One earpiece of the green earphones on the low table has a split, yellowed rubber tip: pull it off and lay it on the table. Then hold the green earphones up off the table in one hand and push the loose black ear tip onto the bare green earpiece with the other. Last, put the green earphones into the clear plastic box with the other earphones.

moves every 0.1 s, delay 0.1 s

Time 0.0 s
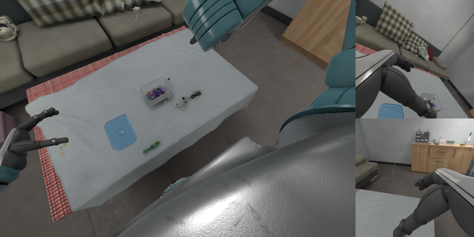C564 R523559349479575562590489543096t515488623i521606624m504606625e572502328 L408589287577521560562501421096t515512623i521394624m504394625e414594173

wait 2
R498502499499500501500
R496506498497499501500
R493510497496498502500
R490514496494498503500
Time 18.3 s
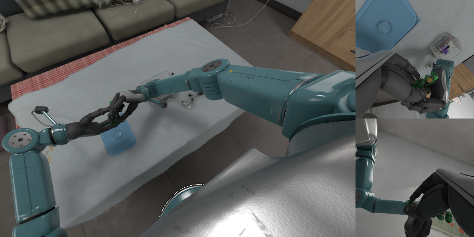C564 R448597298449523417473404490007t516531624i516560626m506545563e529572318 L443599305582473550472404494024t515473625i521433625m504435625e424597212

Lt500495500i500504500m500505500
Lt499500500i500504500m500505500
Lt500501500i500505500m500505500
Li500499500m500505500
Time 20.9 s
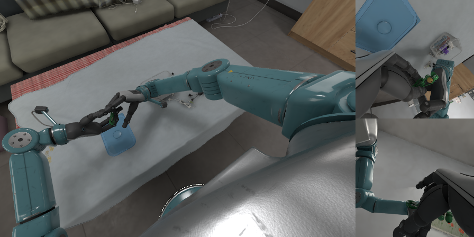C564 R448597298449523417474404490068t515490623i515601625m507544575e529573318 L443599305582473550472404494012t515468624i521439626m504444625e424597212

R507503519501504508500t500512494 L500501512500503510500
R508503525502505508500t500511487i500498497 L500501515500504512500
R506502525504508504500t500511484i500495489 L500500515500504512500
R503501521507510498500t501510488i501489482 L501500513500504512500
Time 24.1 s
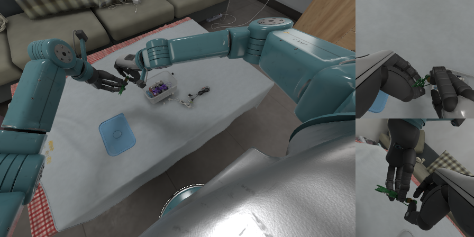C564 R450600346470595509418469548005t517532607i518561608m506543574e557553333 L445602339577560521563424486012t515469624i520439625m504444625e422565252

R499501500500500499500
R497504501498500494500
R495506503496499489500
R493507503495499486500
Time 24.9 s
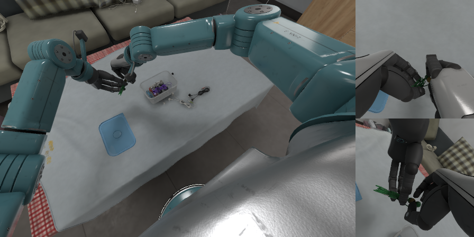C564 R447603347490599501413490549005t517532607i518561608m506543574e546548334 L445602339577560521563424486012t514469624i520439625m504444625e422565252

R497499500
R499500499
R501501498
R502502498e501497501
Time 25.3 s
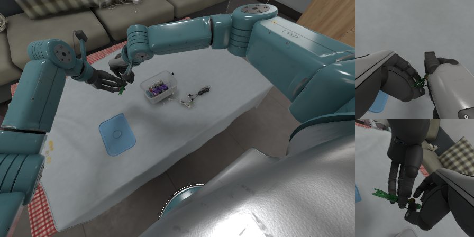C564 R446603347490600502413491549005t517532607i518561608m506543574e545547334 L445602339577560521563424486012t514468624i520439625m504444625e422565252

hold
hold
R500501499t501499500
R499502499t502499500
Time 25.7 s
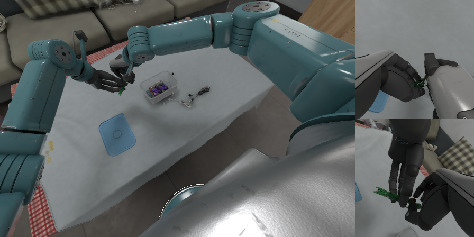C564 R447603346490599502413490549004t517533606i518561608m506543574e545546334 L445602339577560521563424486012t514468624i520439625m504444625e422565252

R499503499
L500500501
hold
Rt502499501
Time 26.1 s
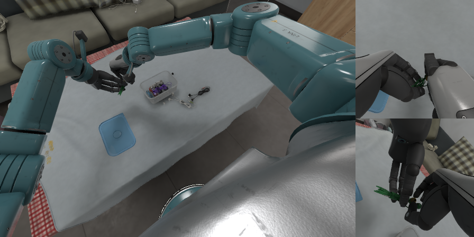C564 R447604346490599502413491549005t517533605i518561608m506543574e545547334 L445603339577560521563424486012t514468624i520439625m504444625e422565252

hold
Rt501502501i500498500
Rt501504501i500495500
hold
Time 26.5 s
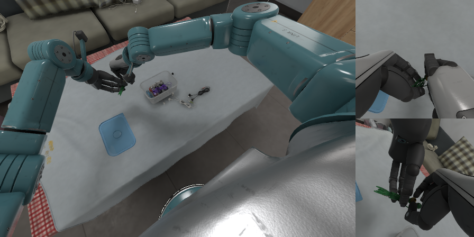C564 R447604346490599502413491549003t517533606i518560608m506543574e545547334 L445603339577560521563424486012t514468624i520439625m504444625e422565252

Ri501495500 Li500515494m501506497
Rt501499499i500499499
Rt501501498i500497498m500500499
Rt502504498i501496497m500500497
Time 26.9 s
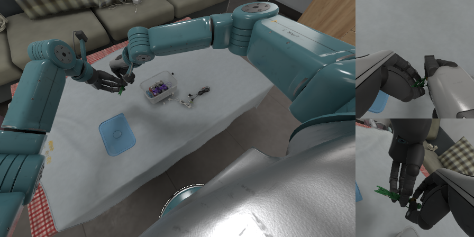C564 R447604346490599502413490549001t517534606i518557608m506543574e545547334 L445603339577560521563424486012t514469624i520440625m504444625e422565252

hold
Rt502505499i501495498m500500497
R500499498m500500497
R501497497m500500497
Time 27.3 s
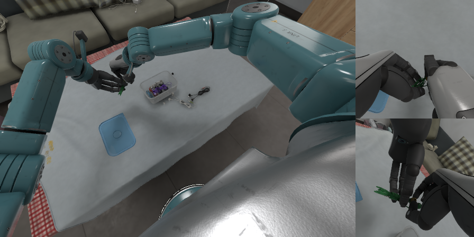C564 R447604346490599502413491549000t517535605i519557608m506543570e545547334 L445603339577560521563424486012t514469624i520440625m504444625e422565252

R501495497i501494497m500500497
R501494497
R501494497m500500497
R501494497
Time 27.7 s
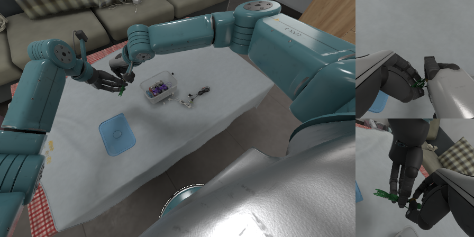C564 R447602346490599502413491549000t517536606i519557608m506543567e546546335 L445602339577560521563424486012t512469624i521441625m504443625e422565252

R501494497t501505498i501494497m500500497 Lt505481494i500512495
R501494498m500501498
R501496499i501494497m500501498 Lt507480494i499510496
Ri501495498m500501499
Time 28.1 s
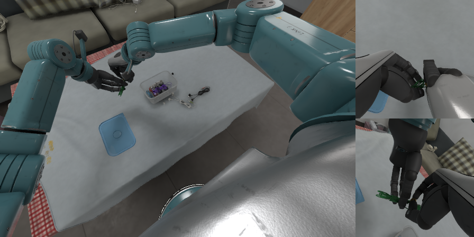C564 R448600344490599501413490549000t518536606i519556608m506544564e546545335 L445602339577560522563424486012t512470624i522442624m504444625e422565252

Rt500503499i500497499
Rt500502499m500500501
Rm500500503
R503498502i501498499 Li500513496m500504498
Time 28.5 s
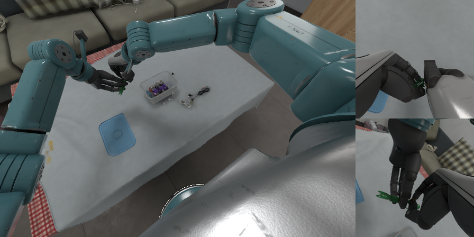C564 R448600344490599502413491549000t518536606i518556608m506545563e546545335 L445602339577560521563424486012t515470625i520441625m504444625e422565252

R507497505t500502499m500499503
R515499511499502499500
R523504518m500500502
R532510525500503498500
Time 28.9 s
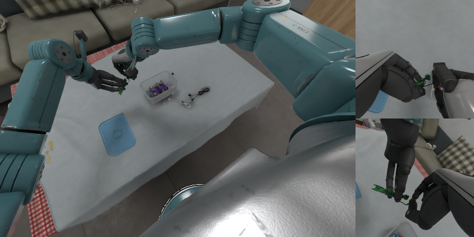C564 R452599348491600501414492550000t518535606i519556608m506544567e549544335 L445602339577560521563424486012t515469625i521441625m504444625e422565252

R538514530500504498500e529499500
R539515531499504498500e528498499
R538516530499504498500e524500499
R537519530500504498500
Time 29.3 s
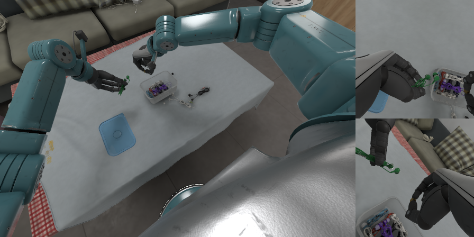C564 R468605360493600501417494555000t518535606i519556608m506544568e561545335 L445603339577560521563424486012t515469625i521441625m504444625e422565252

R539521532500504498500
R540522532499504498500
R539523532499504498500
R537524531500504498500
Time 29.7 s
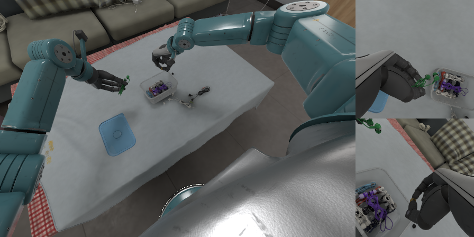C564 R485614374496600500420497560000t518535606i519556608m506544568e570546334 L445602339577560521563424486012t515469625i521441625m504444625e422565252

R537525530500503498500e507504497
R537527530500503498500i500497498e504505498
R536528530500504498500t500503499i500496498m500500499e500509498
R529530524500503498500m500500498
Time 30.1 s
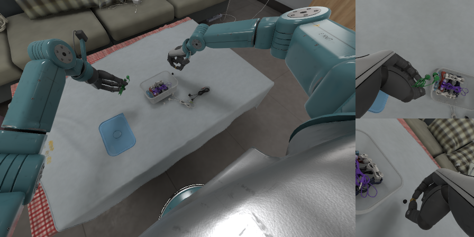C564 R501625387499600500423499564000t518535606i519556608m506544568e574548333 L445602339577560521563424486012t515469625i521441625m504444625e422565252

R520529516500502499500t500504498
R510528508m500500498
R504525503
R500516501t501503498
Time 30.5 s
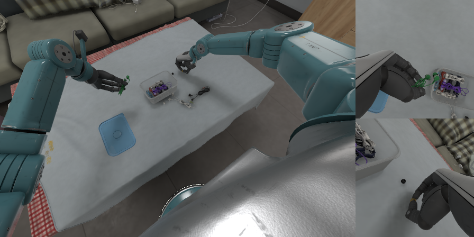C564 R508637392500600499425501566000t517536606i519556608m506544565e571555331 L445602339577560521563424486012t515469625i521441625m504444625e422565252

R500509501t500502499i500498499m500500501
R499504500
R500502500m500500502
hold
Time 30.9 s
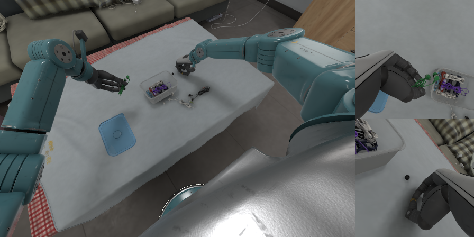C564 R508641393500600500425500566000t517535606i518556608m506544566e569558331 L445602339577560521563424486012t515469625i521441625m504444625e422565252

R500500500
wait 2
Rm500500501
Rt500501500i500499500m500500501
Rt500499500i500501500m500500499
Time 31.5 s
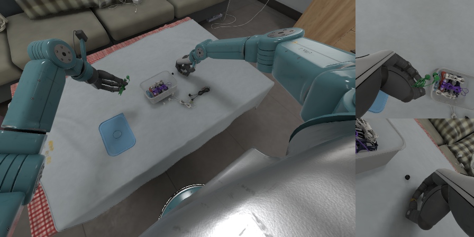C564 R508641393500600500425501566000t517535606i518556608m506544567e569558331 L445602339577560521563424486012t515469625i521441625m504444625e422565252

Rt500498500m500500499
Rt500497500i500502499
Rt500497500i500503500
Rt500495500i499507500m500500501
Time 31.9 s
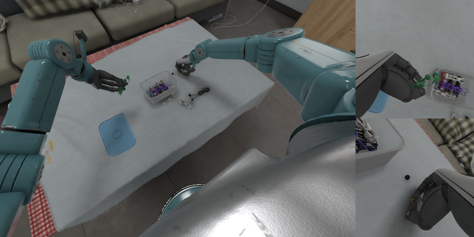C564 R508641393500600500425501566002t517533606i518558608m506544567e569558331 L445602339577560521563424486012t515469625i521441625m504444625e422565252

Rm500500504
Rm500500505 Lt504480493i499514494
Rm500500505
Rm500500504
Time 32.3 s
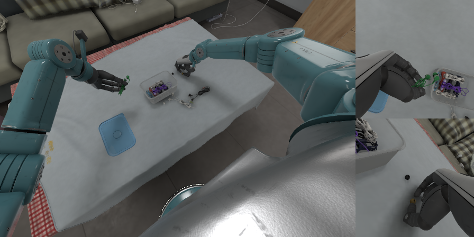C564 R508641393500600500425501566010t517529606i518564608m506544570e569558331 L445602339577560521563424486012t515469624i521441625m504444625e422565252

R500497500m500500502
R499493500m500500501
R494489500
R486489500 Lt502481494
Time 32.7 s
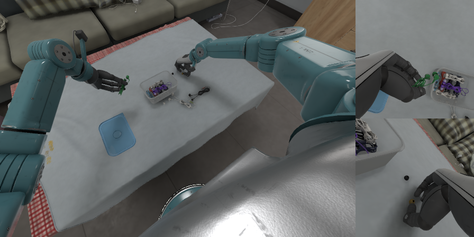C564 R508640393500600500425501566010t517529606i517565608m506544574e569558331 L445602339577560521563424486012t516469624i521440625m504444625e422565252

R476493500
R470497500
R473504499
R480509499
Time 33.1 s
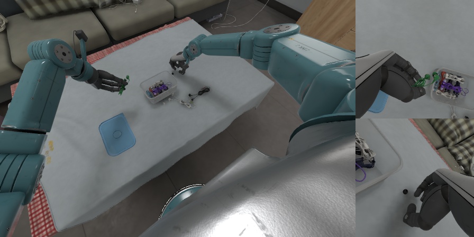C564 R499636393500600499425501566010t517529606i517565608m506544574e563557332 L445602339577560521563424486012t515469624i521440625m504444625e422565252

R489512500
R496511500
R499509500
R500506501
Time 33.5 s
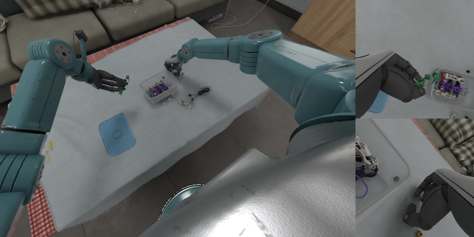C564 R494641392500600499425501566010t517529606i517565608m506544574e556560331 L445602339577560521563424486012t515469624i521440625m504444625e422565252

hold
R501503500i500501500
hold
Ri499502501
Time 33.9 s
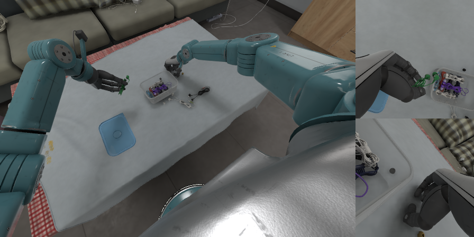C564 R493642393500600500424500566010t517529606i518564607m506544574e555561331 L445602339577560521563424486012t515469624i521440625m504444625e422565252

hold
hold
R501497499i499503502
R501489499t500500501e506488505
R500477500
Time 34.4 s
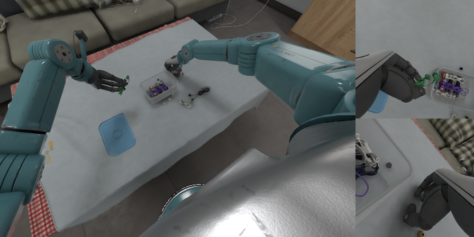C564 R494641392500600500424500566011t517529606i517566608m506544574e556561331 L445602339577560521563424486012t515469624i521440625m504444625e422565252

R499468500500499499500i500499499
R496468496499495497500
R493470492498489495500
R488473487496481492500i500499500
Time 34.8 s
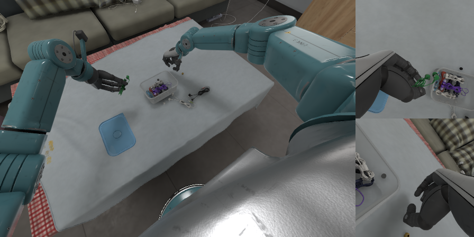C564 R493629392503600499421503562011t517529607i517566608m506544574e560553333 L445603339577560521563424486012t515469624i521440625m504444625e422565252

R483478482495475489500
R481481480494473488500
R482482481494474489500
R485485484495478490500
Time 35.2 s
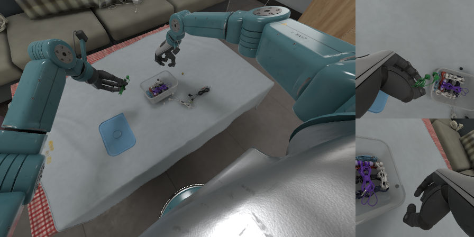C564 R487619384519598496407520530011t517529607i517565608m506544574e553549335 L445602339577560521563424486012t515469624i521440625m504444625e422565252

R488489487497483492500
R493494492498489495500
R498497497 Lm500503499
R500500499
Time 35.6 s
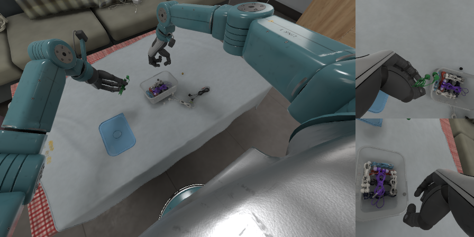C564 R483615379529596497405530508011t517529607i517565608m506544574e542547334 L445602339577560521563424486012t515469624i521440625m504444625e422565252

R500500500500500500500
hold
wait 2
Rt501497504i499504506m499500504
Rt501487513i498516515m499501520
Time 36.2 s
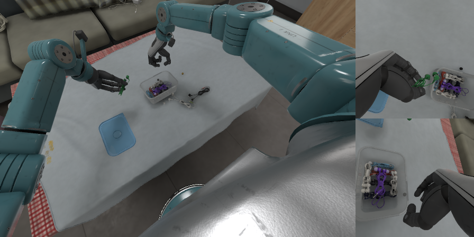C564 R483615379530595497405530507011t517529607i517565608m506544574e541546334 L445602339577560521563424486012t515469624i521440625m504444625e422565252

Rt501475517i500529516m498522542
Rt499467512i502531509m498555545
Rt498474504i504522501m498553528
Rt497485499i505509499m500535508
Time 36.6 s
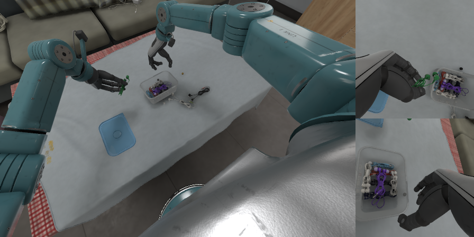C564 R483615379530595497405530508061t518504625i517596626m504565618e541546334 L445602339577560521563424486012t515469624i521440625m504444625e422565252

Rt498493498i503503499m501518500
Rt499497499
hold
Rt500501500i500502499m500499499
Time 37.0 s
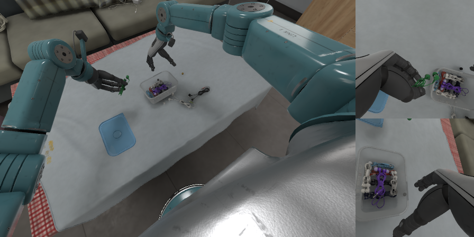C564 R483615379530595497405530508096t515488623i521603625m504605626e541546334 L445602339577560521563424486012t515469624i521440625m504444625e422565252

Rt499493497i501502499m499496500
Rt499492497m499496501
Ri501502499m500496500
Rt499495498i501502500m500496501
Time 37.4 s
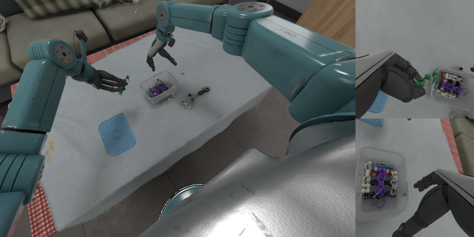C564 R483615379530595497405530508096t515482621i521600626m504602626e541546334 L445602339577560521563424486012t515469624i521440625m504444625e422565252

Rt500495498m500496501
Rm500496500
Ri500499500m500496500
Ri500497501m500496500
Rt499497499i500497501m500496500
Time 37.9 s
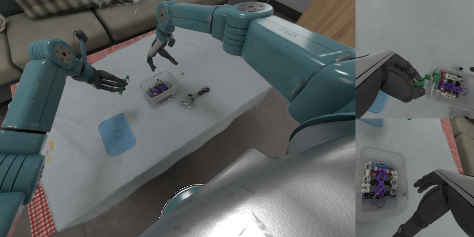C564 R483615379530595497405530508096t515478619i522601626m504596626e541546334 L445602339577560521563424486012t515469624i521440625m504444625e422565252

Rm500496500
Ri500502500m500496500
Rt500497499i500502500m500496500
Rt500495497m500491499
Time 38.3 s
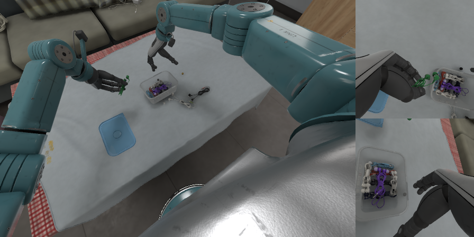C564 R483615379530595497405530508096t514477618i522600626m504591626e541546334 L445602339577560521563424486012t515469624i521440625m504444625e422565252

R500501500t499494496m500490499
R499502500i500497500
R498503500500500502500i500496501
R496504500500500503500t500499500i500495501
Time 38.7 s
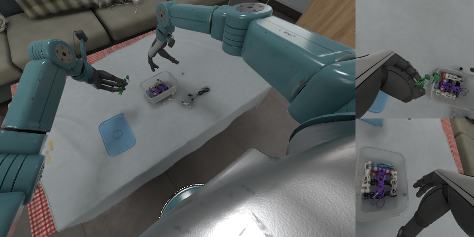C564 R482616379529596497405529508096t513471615i522598626m504581625e541547334 L445602339577560521563424486012t515469624i521440625m504444625e422565252

R496504500501501503500i499495501
R495504500501501503500i499497500
R496505501500500504500i500498500
R496505501500500504500i500498500
